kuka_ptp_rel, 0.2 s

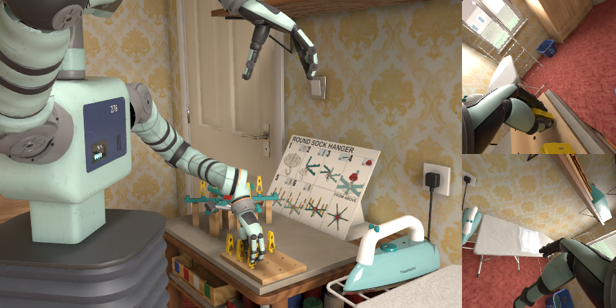R joints 121 69 -79 107 -118 102 -146, 453 -147 538, 0 0 -100, 100 0 0, 81, tips 13 -10 103, 18 89 104, 3 90 105. L joints 7 56 -33 121 63 -58 14, 342 213 63, 0 0 -100, -69 73 0, 9, tips 12 -27 105, 18 -48 106, 3 -49 106. Torso joints 335. Base. Camera 534 -905 567, -20 96 -20, 98 20 -3

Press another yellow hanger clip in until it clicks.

L: PTP_REL {A1 0.12, A2 0.10, A3 0.04, A4 0.05, A5 0.17, A6 -0.09, A7 0.08}
L: GRIP(0.0)
L: SET_thumb({thumb_x 1.3, thumb_y -6.7, thumb_z -2.5})
L: SET_index({index_x -0.8, index_y 3.2, index_z -1.6})
L: SET_middle({middle_x -0.1, middle_y -1.2, middle_z -1.1})
